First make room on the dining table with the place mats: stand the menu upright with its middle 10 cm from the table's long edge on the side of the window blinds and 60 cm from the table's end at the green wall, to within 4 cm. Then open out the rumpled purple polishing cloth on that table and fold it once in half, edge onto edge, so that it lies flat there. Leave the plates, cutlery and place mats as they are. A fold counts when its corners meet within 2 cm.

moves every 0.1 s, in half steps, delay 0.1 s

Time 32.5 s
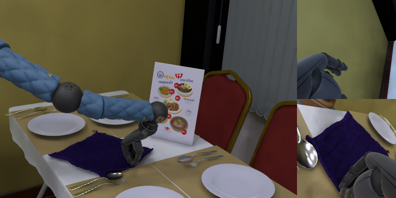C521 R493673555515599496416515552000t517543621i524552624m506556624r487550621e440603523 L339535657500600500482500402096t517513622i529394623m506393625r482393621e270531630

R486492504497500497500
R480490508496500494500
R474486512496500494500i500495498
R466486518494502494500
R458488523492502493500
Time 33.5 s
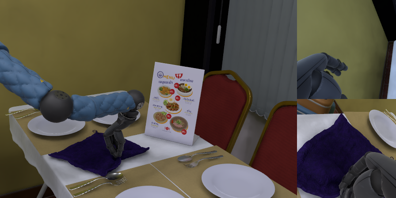C521 R476671565523596487418526551000t517543621i524552624m506556624r487550621e435606510 L339535657500600500482500402096t517513622i529394623m506393625r482393621e270531630

R445498529
R452498528
R460500522
R471498515
R480496508
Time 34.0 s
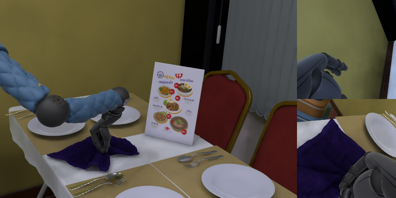C521 R463671573523596486418527551000t517543621i524552624m506556624r487550621e432609509 L339535657500600500482500402096t517513622i529394623m506393625r482393621e270531630

R489496502
hold
R498498499
hold
hold
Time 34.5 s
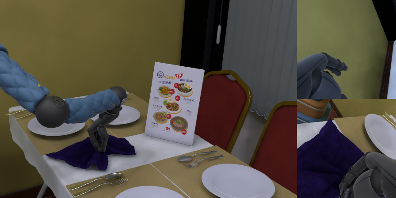C521 R462671574523596486418526551000t517543621i524552624m506556624r487550621e432609508 L339535657500600500482500402096t517513622i529394623m506393625r482393621e270531630

R505496493499500502500
R513498488501500503500
R523500483503502503500
R532500475502502505500
R543500468502502505500
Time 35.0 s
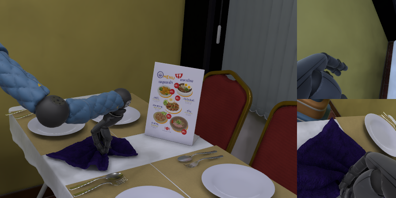C521 R465672571520597487418524552000t517543621i524552624m506556624r487550621e432609509 L339535657500600500482500402096t517513622i529394623m506393625r482393621e270531630

R551500465505502504500
R551500463505502504500
R551500463505502504500
R551500465506502502500
R549500464506500502500
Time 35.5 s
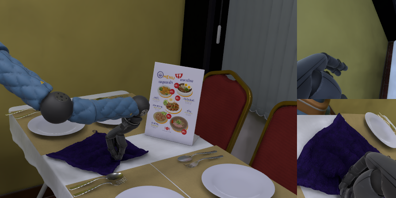C521 R480673562515598491418517555000t517543621i524552623m506556624r487550621e435607512 L339535657500600500482500402096t517513622i529394623m506393625r482393621e270531630

R543500468504500501500
R535498474502500501500
R524498481502500501500
R515500486
hold
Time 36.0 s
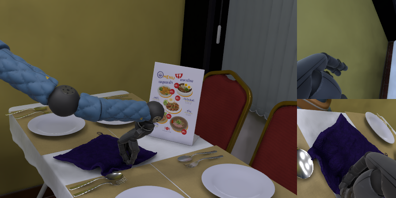C521 R490673555513599495418513556000t517543621i524552623m506556624r487550621e438604519 L339535657500600500482500402096t517513622i529394623m506393625r482393621e270531630

R499498496
hold
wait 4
Rt501502499i500501499m500501499r500505500
Rt500489502i501512501m500510501r499514501
Rt500479502i501515501m500514501r498519501
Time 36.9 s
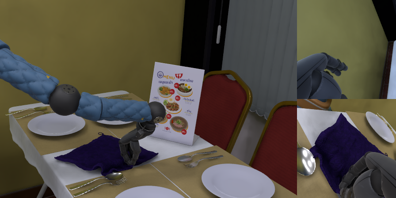C521 R490673555513599495418514555000t517543621i524553623m506557624r487553621e439604520 L339535657500600500482500402096t517513622i529394623m506393625r482393621e270531630

Rt500479502i502519501m500516501r499513500
Ri502518501m500513501r499508499
Ri501515501m500510500r499506499
Ri501512501m500507500
hold
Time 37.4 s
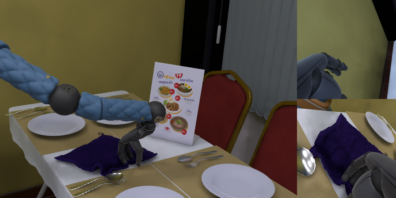C521 R490672555513599495418514555037t517521623i526573624m506575624r485572621e439604520 L339535657500600500482500402096t517513622i529394623m506393625r482393621e270531630

Rm500502501
Rm500500501
Ri500505501m500498501
Ri500504501m500498500
Ri500503501m500497500
Rm500497500
Ri500503501m500497500
Ri500502501m500497500
R496502499m500497500
Ri500502501
R496496499
R496486499500502500500m500498499
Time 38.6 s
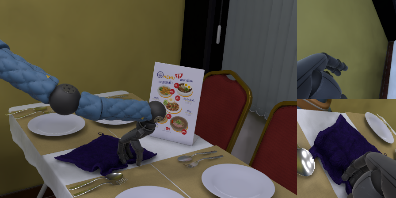C521 R490672555513599495418513555037t517520623i526574625m506574625r485574621e439604520 L339535657500600500482500402096t517513622i529394623m506393625r482393621e270531630

R498474499500506500500i500501500
R501464503500510500500
R502462505499516502500i500497499m500501500
R504464508501524503500
R507466511501530504500
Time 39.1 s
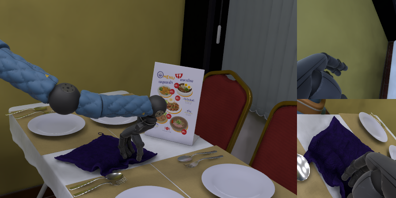C521 R491666555511599494422513562037t517520623i526575625m506572624r485574621e439602517 L339535657500600500482500402096t517513622i529394623m506393625r482393621e270531630

R509468512501534504500e503490497
R509470512502532505500e501490496
R504476508503528503500
R502482507501520503500
R501486504499512502500
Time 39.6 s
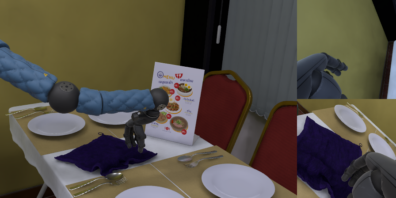C521 R493659559506600493443509581036t517520623i526573625m506573624r485574621e439601515 L339535657500600500482500402096t517513622i529394623m506393625r482393621e270531630

R499490502500506500500
hold
hold
hold
R498498499500504500500
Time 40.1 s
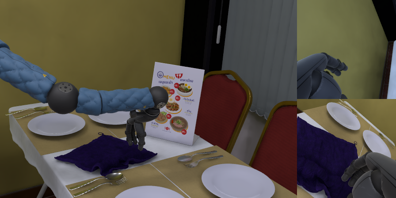C521 R494657560504600493448509585036t517520623i526573625m506573624r485574621e439601515 L339535657500600500482500402096t517513622i529394623m506393625r482393621e270531630

R500498500500510500500
R500496500500516500500
R501498503502524501500
R503498503503530499500
R503500503503536499500
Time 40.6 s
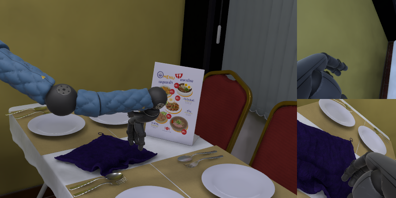C521 R494658560503600493458508590036t517520623i526573625m506573624r485574621e438602513 L339535657500600500482500402096t517513622i529394623m506393625r482393621e270531630

R502498505502538501500
R504500506502538501500
R504500506503536499500
R505500504503536499500
R505498504500536500500
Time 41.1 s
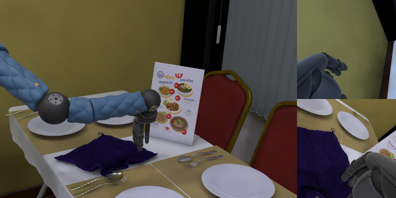C521 R496658562501600494492506599036t517520623i526573625m506573624r485574621e433607508 L339535657500600500482500402096t517513622i529394623m506393625r482393621e270531630

R503498503500534500500
R502498505502534501500
R502500505503536499500e488506485
R504500506503538499500
R503500503502538501500
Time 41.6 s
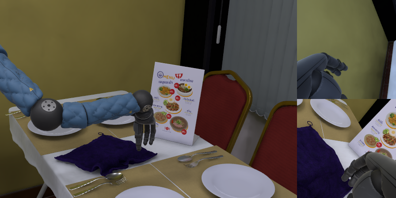C521 R498659563499600495525505597036t517520623i526573625m506573624r485574621e429610504 L339535657500600500482500402096t517513622i529394623m506393625r482393621e270531630

R505500504503538499500
R504498506501536498500
R502500505501536498500
R503500503501536498500
R503500503501536498500
